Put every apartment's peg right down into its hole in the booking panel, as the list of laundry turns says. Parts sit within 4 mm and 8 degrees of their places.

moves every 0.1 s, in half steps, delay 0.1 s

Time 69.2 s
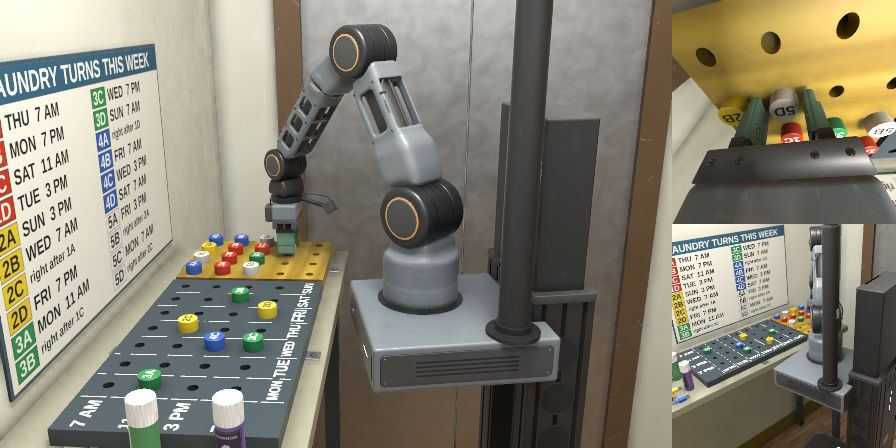C517 R472630613500600500492500400045e513518570

hold
hold
R500500500500500500490
R500500500500500500490
R500496500500500500490
R500488500
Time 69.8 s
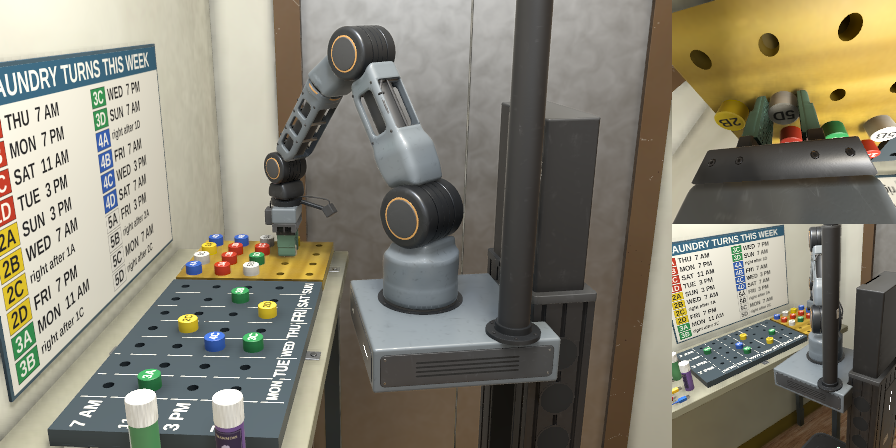C517 R472631612500600500492500400032e512519571

R500476500
R500464500
R499460496
R497458486
R495462470
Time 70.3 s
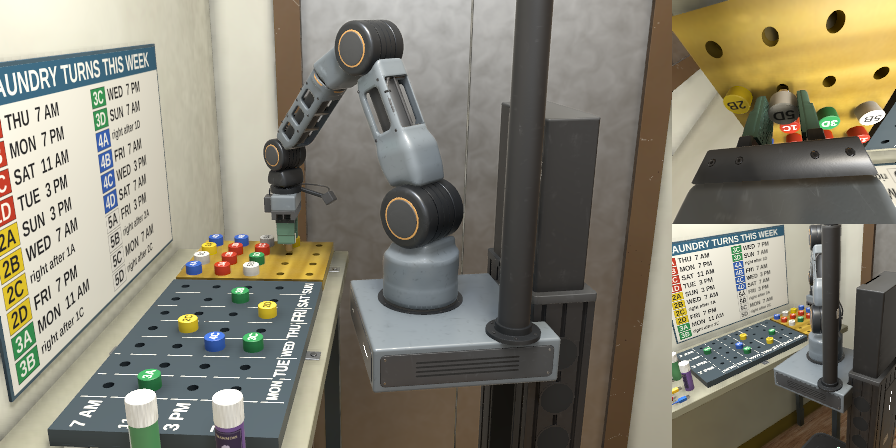C517 R472622612500600500492500400032e515516567

R489468451
R483480429
R480490409
R478498399
R478500395
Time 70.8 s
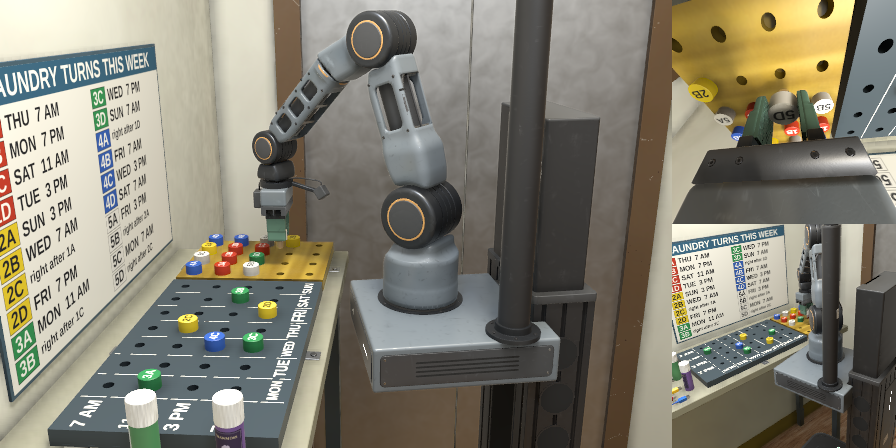C517 R468616594500600500492500400032e520512557

R476500395
R476500394
R476502394
R476500395
R478500395
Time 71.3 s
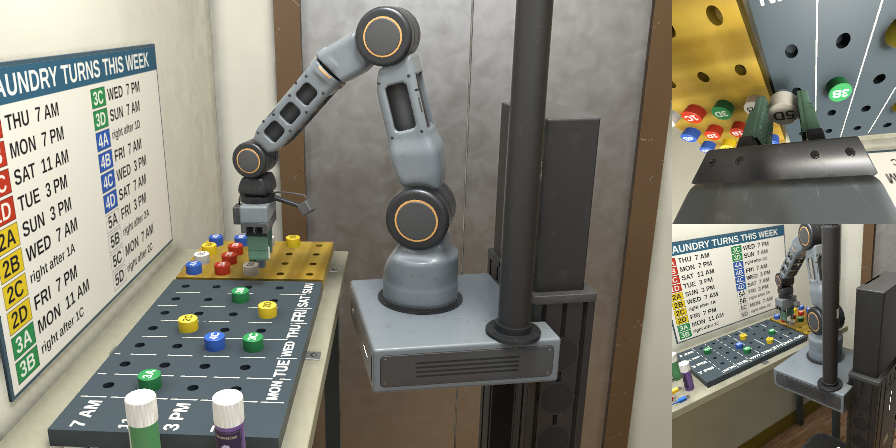C517 R461616565500600501492501400032e523511549

R478500395
R476502394
R476502394
R477502397
R479504403
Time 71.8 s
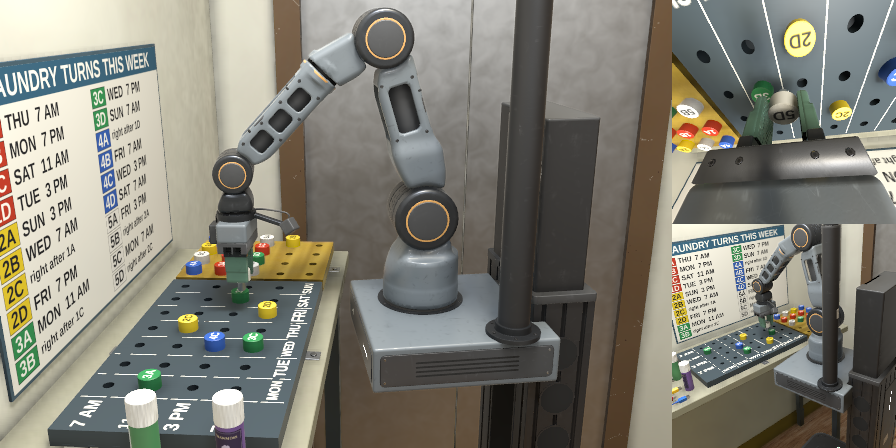C517 R455616536500600501492501400032e520511543

R480506416
R483510434
R488512453
R493514471
R496510484
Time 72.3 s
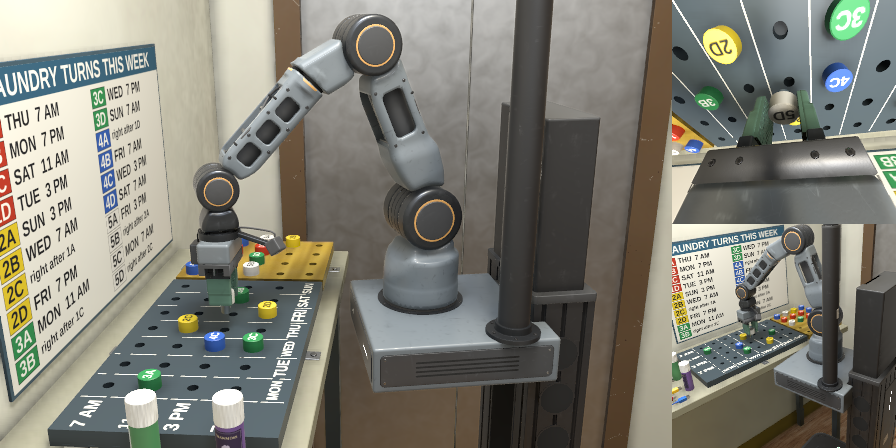C517 R451619518500600500492500400032e513514537

hold
hold
hold
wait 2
R498510501
R498520501
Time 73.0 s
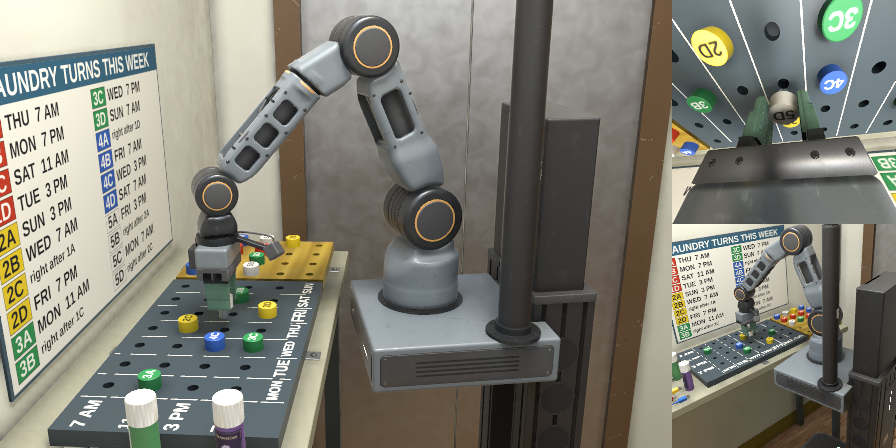C517 R451620517500600500492500400032e512514536

R498524501
R501524502
R501522502
R500520500
R500518500
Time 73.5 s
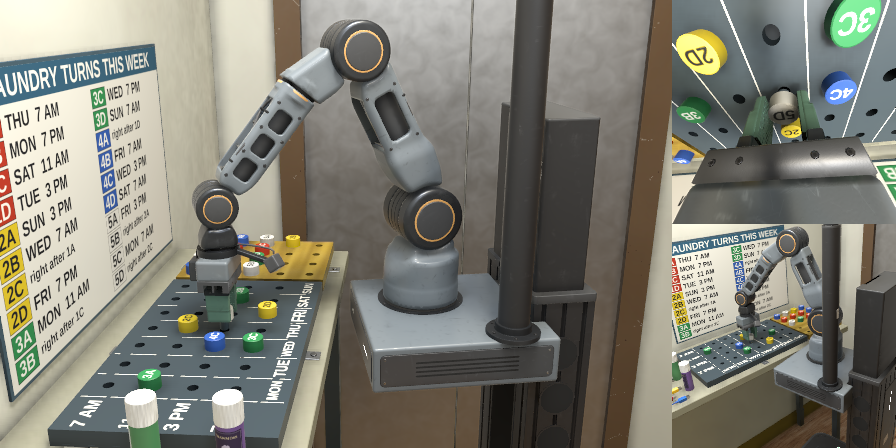C517 R450626517500600500492500400032e508516535

R500520500
R500524500
R500526500
R500518500
hold
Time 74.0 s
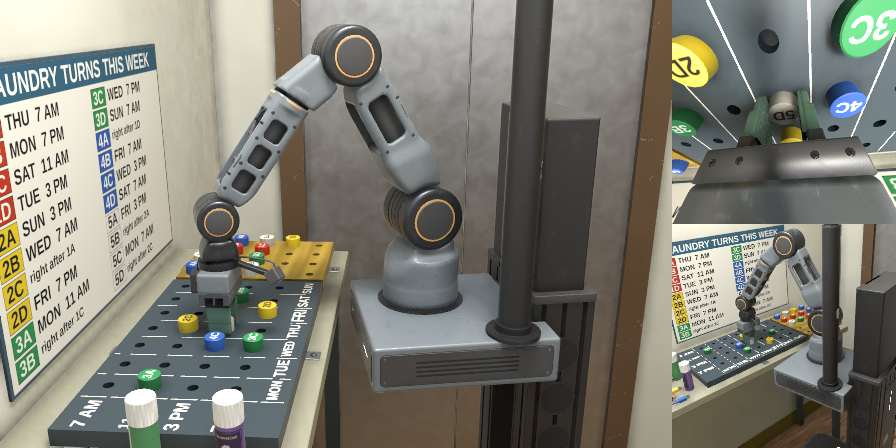C517 R451631517500600500492500400032e504517533

hold
R500508500500500500510
R500502500500500500513
hold
hold
hold
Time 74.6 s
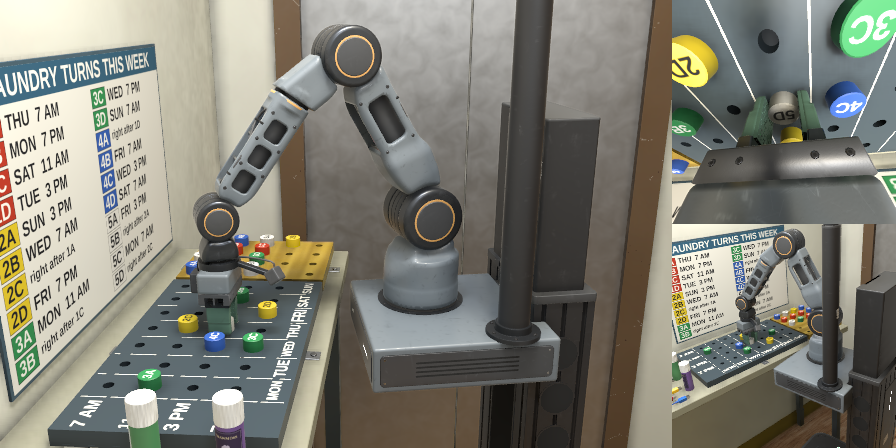C517 R451631517500600500492500400037e504518533

R500496500
R500486500
R500474500
R500464504
R502460510
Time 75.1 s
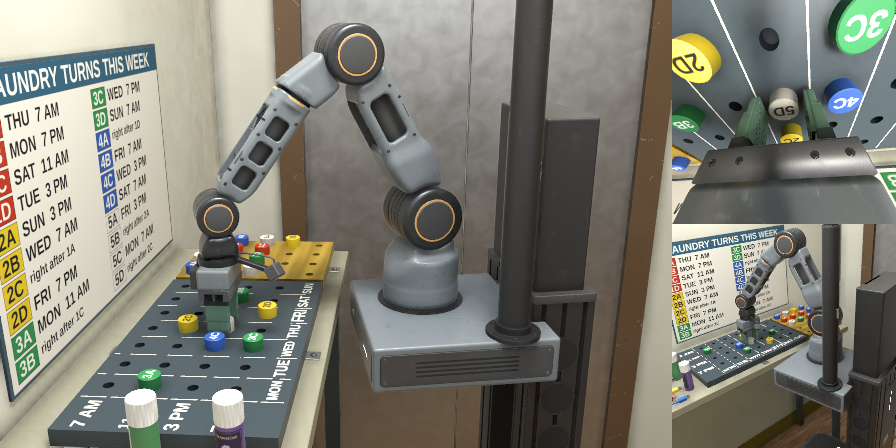C517 R450628517500600500492500400045e506517534

R505464530
R510474552
R515488576
R518498592
R521500597
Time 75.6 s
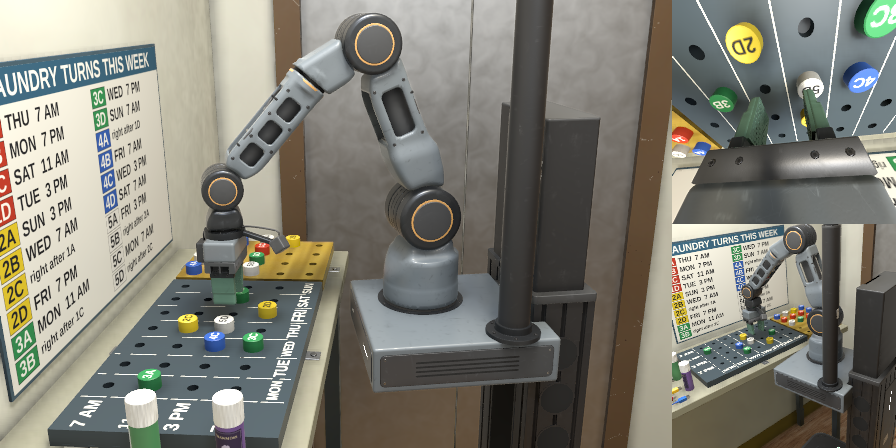C517 R453620528500600500492500400045e514513540

R520500600
R520502602
R520502602
R520500600
R520500602
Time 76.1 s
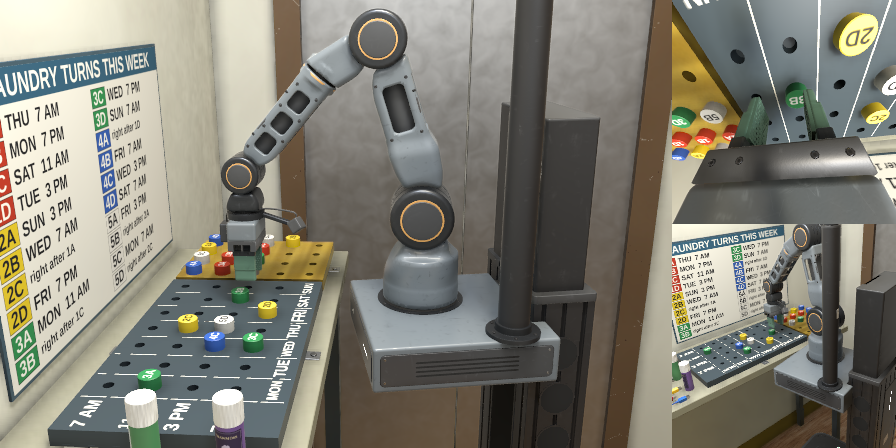C517 R458620555500600499492499400045e519511547

R520500600
R518500602
R518502602
R520502600
R520500600
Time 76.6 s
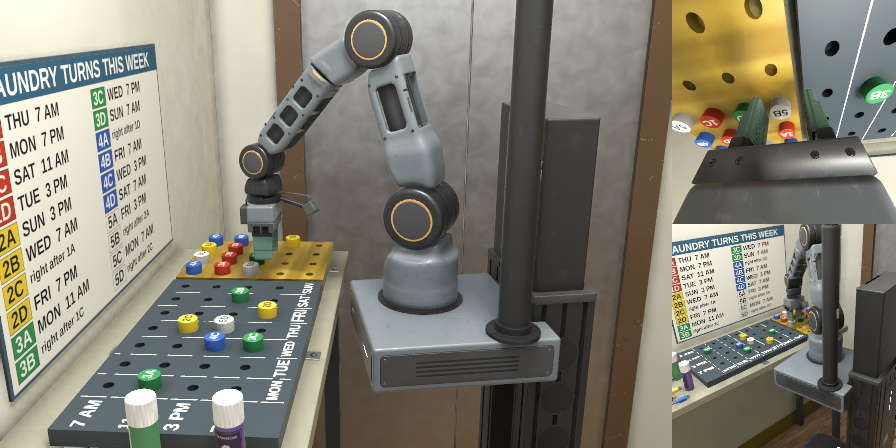C517 R464620582500600499492499400045e519512554

R520500602
R520500602
R520502602
R517504594
R514506587
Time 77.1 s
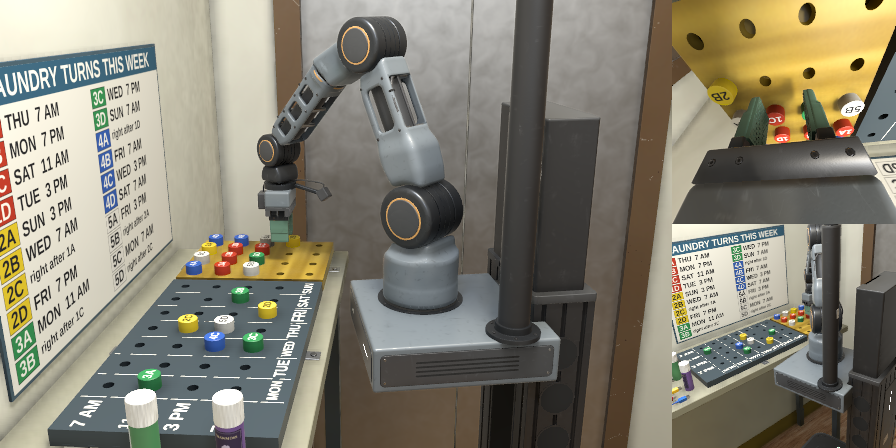C517 R470620609500600499492499400045e516515565

R513508572
R511510556
R507512536
R504510520
R501506508
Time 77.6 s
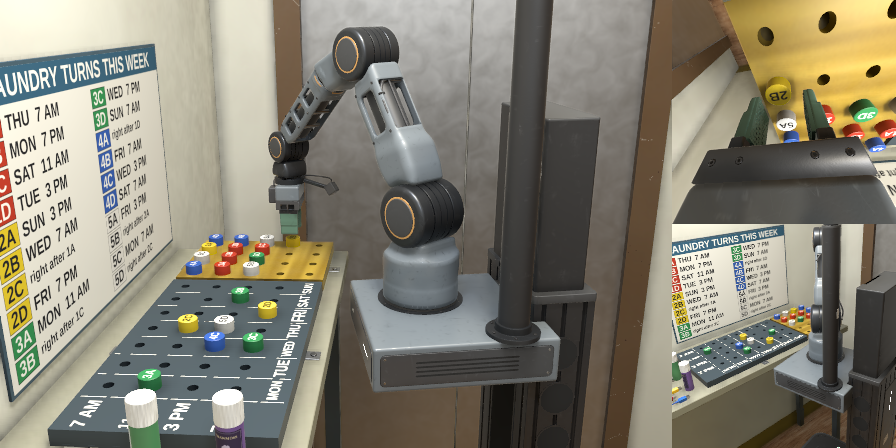C517 R473622627500600499492499400045e514519575

hold
hold
hold
hold
R500512500
R500524500
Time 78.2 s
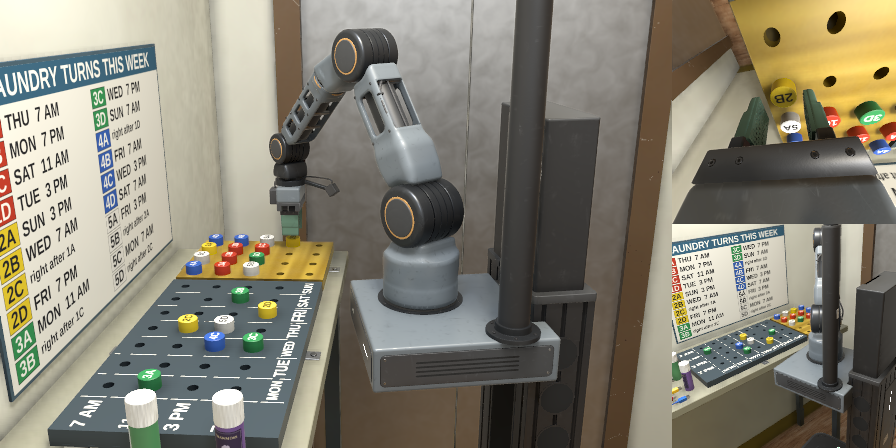C517 R473623628500600500492500400045e513520576

R500530500
R500530500500500500478
R500522500
R498512501
hold
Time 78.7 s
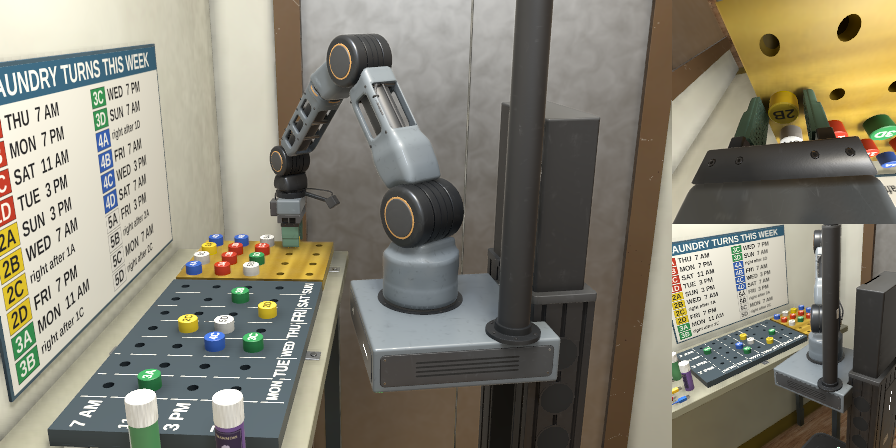C517 R473630628500600499492499400045e511522579

hold
R500500500500500500464
hold
R502498499
R502492499
R500482500
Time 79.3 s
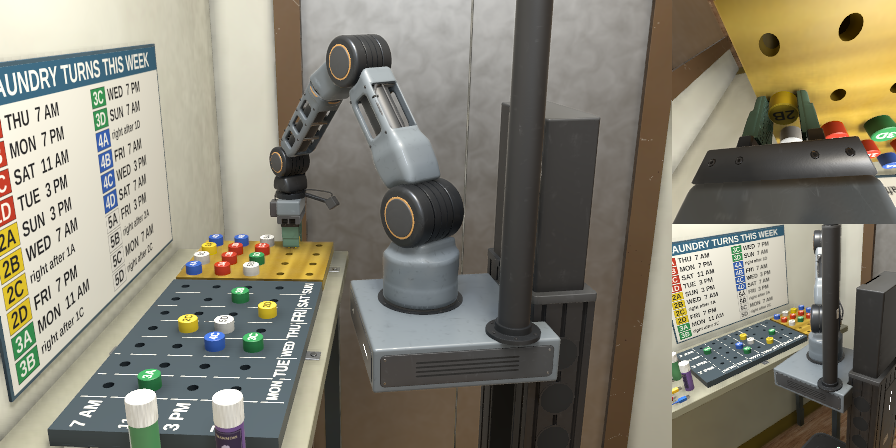C517 R473631628500600500492500400032e511523579

R500470500
R499462498
R496458491
R491458482
R483466462
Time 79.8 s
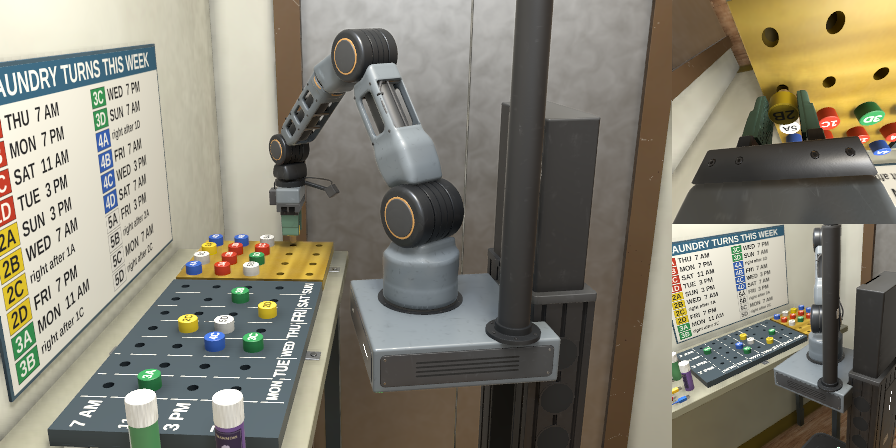C517 R473622627500600500492500400032e514520575

R476474443
R465484421
R457494407
R455500402
R456500399
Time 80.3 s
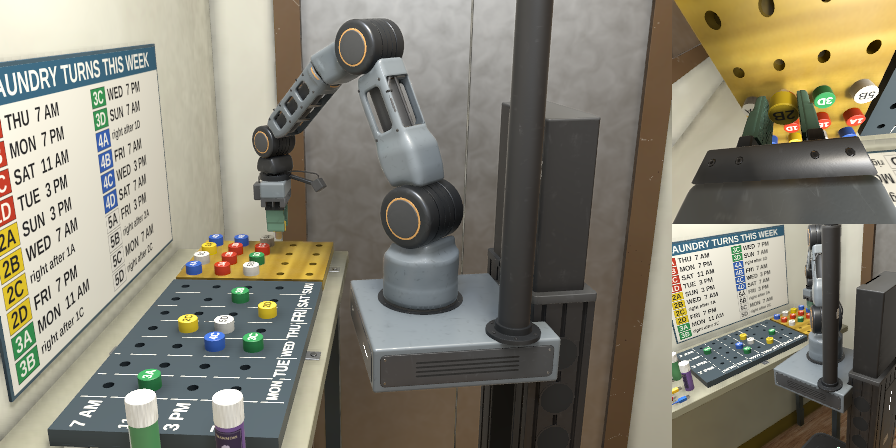C517 R465616610500600500492500400032e515515564

R456500399
R454500400
R455500402
R456502399
R456502399
